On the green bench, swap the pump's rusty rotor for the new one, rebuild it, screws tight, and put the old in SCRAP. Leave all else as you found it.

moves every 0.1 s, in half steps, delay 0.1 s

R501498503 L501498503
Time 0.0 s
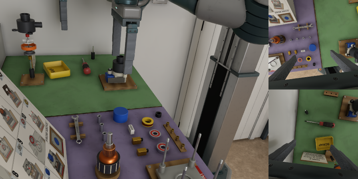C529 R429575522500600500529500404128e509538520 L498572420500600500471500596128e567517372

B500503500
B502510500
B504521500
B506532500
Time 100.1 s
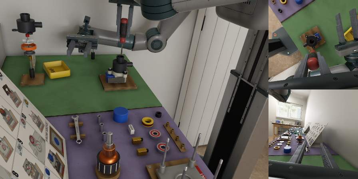C529 R456585464504500400400500496050e538586539 L498573497499600500401499511029e521521417

L504490495500630500500e483404484
L506494496501648498500e491440490
L504496495501654498500
L504498495501658498500
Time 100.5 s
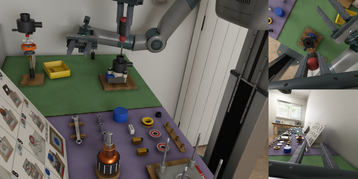C529 R456585464504500400400500496050e538587540 L498572497499600500422499563029e518506414

L502498496500658500500
L503498497500658500500e499484497
L502498496500656500500
L502498496500654500500
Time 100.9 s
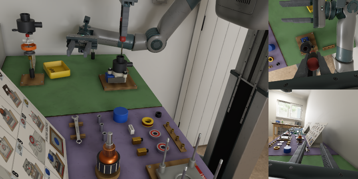C529 R456585464504500400400500496050e538586540 L498572496500600501496499600029e517504413

L502498496500654500500e500504504
L502498496500654500500
L502498496500656500500
L501496498501658503500
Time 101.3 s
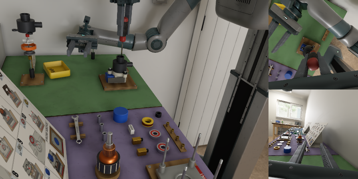C529 R456585464504500400400500496050e538586540 L498572496501600500571499571029e517503414

L501496498501658503500
L500496500502658501500
L500498500500658500500e498484504
L500498500500658500500
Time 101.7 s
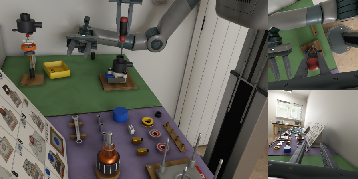C529 R456585464504500400400500496050e538586539 L497572496500600500600500494029e517502413

L502498501499658502500
L502498501500658500500
L504498502500658500500
L504498502500658500500
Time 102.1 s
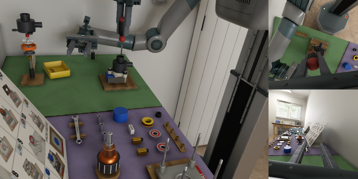C529 R456585464504500400400500496050e538586540 L497572496500600500561500421029e517500414

L504498502502656501500e499492502
L502506501502622501500
L503516499500572500500
L503518497500494500500
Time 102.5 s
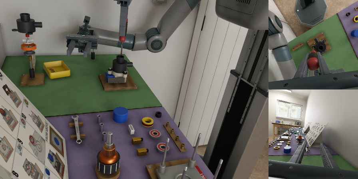C529 R456585464504500400400500496050e538586540 L497572497500600500484500401029e517499414

L503514497500426500500
L502510494500378500500
L502510494500352500500e501514498
L502510494500344500500
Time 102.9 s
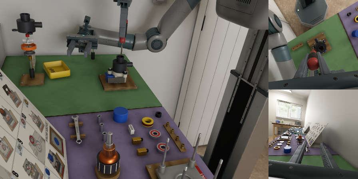C529 R456585464504500400400500496050e538586539 L497573497500600500502500400029e517500414

L504510495498340499500
L504510495498340499500
L504510495500338500500
L506510496500338500500e502522501
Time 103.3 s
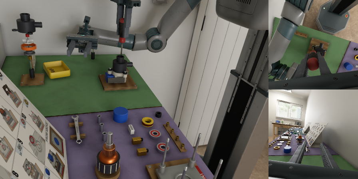C529 R456585464504500400400500496050e538586539 L497573496500600500575500434029e517502414

L506510496500338500500e502520501
L506510496501340498500e502520501
L505510498501340498500e502520501
L505510498501340498500e501510498
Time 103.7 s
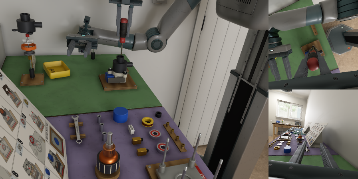C529 R456585464504500400400500496050e538586539 L497573496500600500599500513029e517504414

L505510498501342498500e501508498
L505510498501344498500e501510498
L504510500501342498500e502516501
L504510500501342498500
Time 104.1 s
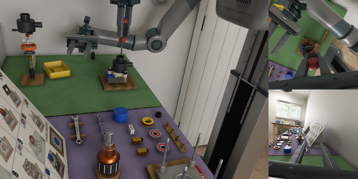C529 R456585464504500400400500496050e538587540 L497573496500600500556500583029e517504414

L504510500501340498500
L504510502500340500500
L504510502500338500500
L502510501500338500500e504526506
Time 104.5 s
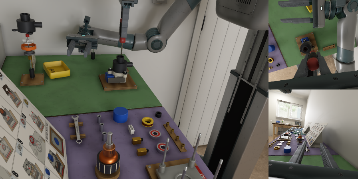C529 R456585464504500400400500496050e538587540 L498573497500600500476500597029e518507414

L502510501502338501500e504526500
L501510498502340501500e504526500
L501510498502368501500
L501510498503414499500
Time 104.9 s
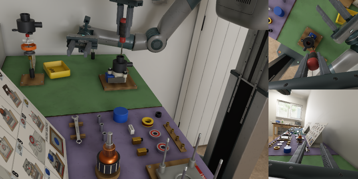C529 R456585464504500400400500496050e538586540 L498573497499600500411500546029e518509415

hold
L503510499500484500500
hold
hold
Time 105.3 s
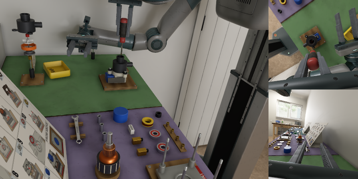C529 R456585464504500400400500496050e538586539 L497573497500600500401500511029e519511415

L503508499
L503498497
L503488497502506501500
L503486497502546501500
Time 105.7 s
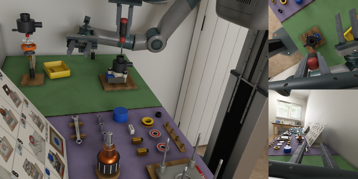C529 R456585464504500400400500496050e538586539 L497573497500600500401500510029e518511415

L503486497500592500500
L505492498500630500500
L505496498500648500500e496476498
L505498498500656500500
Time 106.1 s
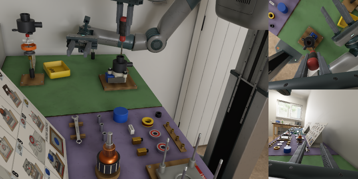C529 R456585464504500400400500496050e538586540 L498572497500600500416500554029e518509414

L504496495500658500500
L504498495500658500500
L502498494500658500500
L502498496500658500500e498482499
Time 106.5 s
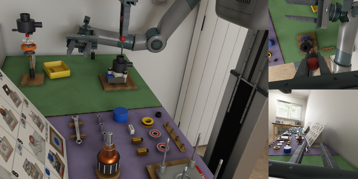C529 R456585464504500400400500496050e538586540 L498572496500600500485500599029e518506414

L502498496500658500500
L502496496500658500500
L502498496500658500500
L502498496500658500500
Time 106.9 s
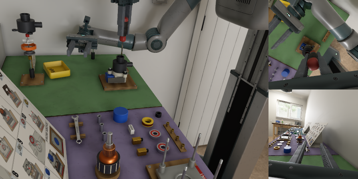C529 R456585464504500400400500496050e538586540 L498572496501600500564499577029e517504414

L501498498500658500500e499486502
L501498498502658501500
L500496500502658501500
L500498500502658501500
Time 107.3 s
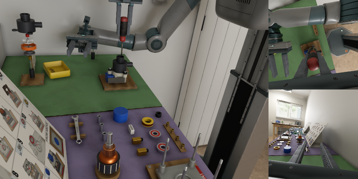C529 R456585464504500400400500496050e538586540 L497571496501600500600499502029e517502414

L500498500499658502500e499486502
L500498500499660502500
L502498501499660502500
L504496502500658500500
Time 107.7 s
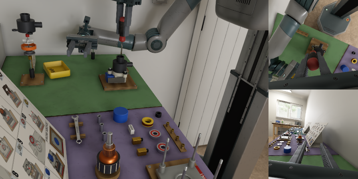C529 R456585464504500400400500496050e538587540 L497572496500600499567500426029e517500414

L504496502500658500500
L504498502500652500500e500492500
L504508500500616500500
L503518499500564500500
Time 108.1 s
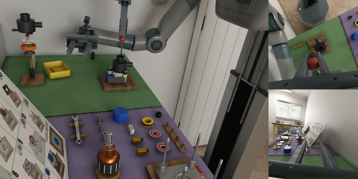C529 R456585464504500400400500496050e538587540 L497572497500600499490499400029e517499414

L503518499501488498500
L502512496500420500500
L502512494500374500500
L502510494500352500500
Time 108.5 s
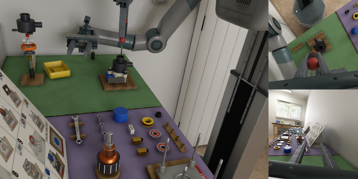C529 R456585464504500400400500496050e538587540 L497573497500600500495500400029e517500414

L502510494500344500500e502514496
L504508495500340500500
L504508495500340500500
L504510495498338499500
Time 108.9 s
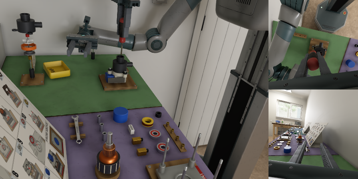C529 R456585464504500400400500496050e538587540 L497573496500600500569500428029e517501414

L504510495501340498500
L506510496501338498500e502522501
L506508496500340500500e502518501
L505510498501338498500e502518501
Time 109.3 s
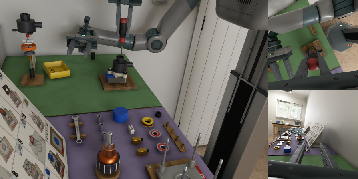C529 R456585464504500400400500496050e538587540 L497573496500600500600500505029e517503414

L505510498501340498500
L505510498501338498500
L504510500501340498500
L504510500501338498500
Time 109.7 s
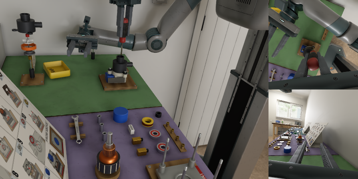C529 R456585464504500400400500496050e538586539 L497573496500600500562500578029e518505414

L504510500501340498500e504526502
L504510500501338498500e504524502
L504508502501340498500
L504508502500340500500
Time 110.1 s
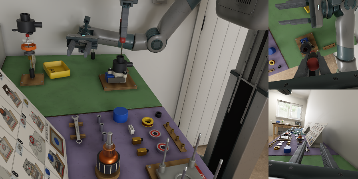C529 R456585464504500400400500496050e538586540 L498573497500600500482500598029e518508414

L502508501500340500500
L502508501502338501500
L501508498502342501500e506532502
L501510498502376501500
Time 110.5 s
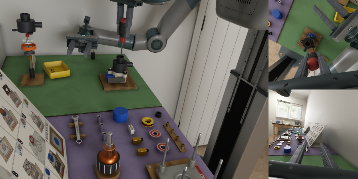C529 R456585464504500400400500496050e538586540 L498573497499600500414500551029e519512415

hold
hold
hold
L503510499500494500500
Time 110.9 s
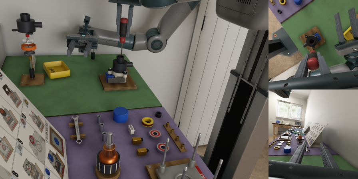C529 R456585464504500400400500496050e538587540 L497573497500600500401500512029e519514415

hold
hold
L503498497
L502488496502506501500e497486497
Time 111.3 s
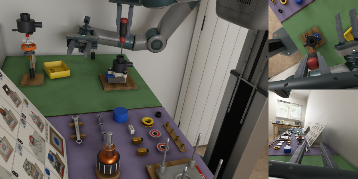C529 R456585464504500400400500496050e538587540 L497573497500600500401500510029e519514416

L503486497503546499500e492458492
L503486497500592500500e492452492
L505492498500632500500e493454497
L505494498500650500500e496470500
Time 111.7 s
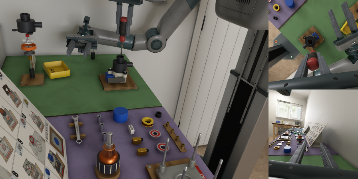C529 R455585464504500400400500496050e538586540 L497572497500600500407500536029e518510415

L503496497500656500500
L504498495500656500500
L504498495500658500500
L504498495500658500500e497484501
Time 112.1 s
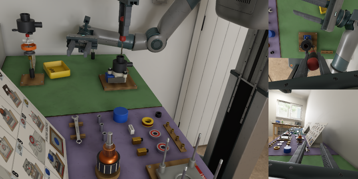C529 R456585464504500400400500496050e538586540 L498571497500600500464500593029e518506414

L503496497500658500500
L502498496500658500500
L502498496500656500500
L500498496500656500500
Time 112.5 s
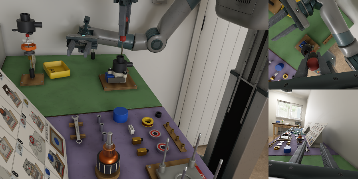C529 R456585464504500400400500496050e538586540 L498571496500600500547500588029e517503414

L502498496500654500500
L501498498500654500500
L501498498500656500500
L501496498500658500500
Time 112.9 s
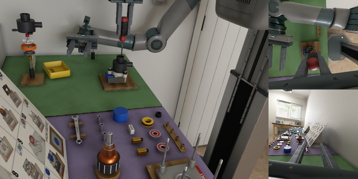C529 R456585464504500400400500496050e538586540 L497571496501600500597499525029e517502414

L501496498502658501500
L502498501502658501500
L502498501502658501500
L502498501500658500500
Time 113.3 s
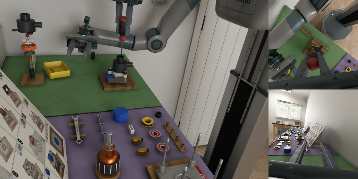C529 R456585464504500400400500496050e538586540 L497571496501600500583499444029e517501414

L502498501499658502500e499486502
L502498501499658502500
L502498501500656500500
L502506501500620500500
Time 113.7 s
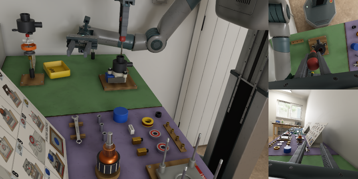C529 R456585464504500400400500496050e538587540 L497572496500600499512499401029e517500414

L503516499
L503518499502494501500
L503512497500426500500
L502510494500378500500e501516503
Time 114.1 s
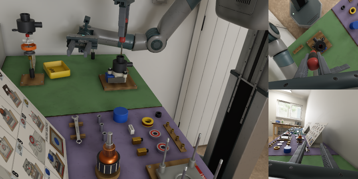C529 R456585464504500400400500496050e538587540 L497573497500600500479500402029e517500414

L502510494500354500500e501516503
L504508495500344500500e502512496
L504508495500340500500e502516496
L504508495500340500500e502518496
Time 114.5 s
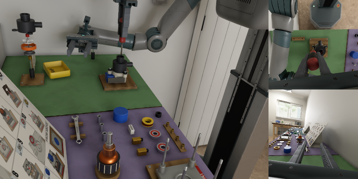C529 R456585464504500400400500496050e538586539 L497573496500600500551500414029e517502414

L504508495500340500500e501520503
L506508496500338500500e502522501
L506508496500338500500e503522499
L506508496501340498500e502512496
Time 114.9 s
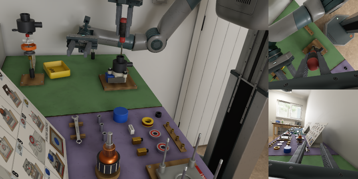C529 R456585464504500400400500496050e538587540 L497573496500600500598500481029e517503414

L505508498501342498500e501504498
L505510498501344498500
L504508500501342498500
L504508500501342498500
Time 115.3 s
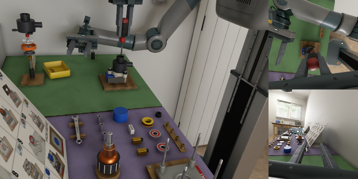C529 R456585464504500400400500496050e538586540 L497573496500600500580500560029e517504413

L504508500501340498500
L504510500500340500500e503524503
L504510500500338500500e503522503
L504508502500338500500e504522502
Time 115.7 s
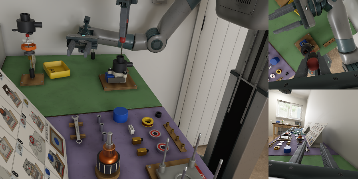C529 R456585464504500400400500496050e538586540 L498573496500600500508500600029e518507414

L502508501501338498500e504528506
L502508501501340498500e505530504
L501508498502340501500e506532502
L501508498502340501500e506532502
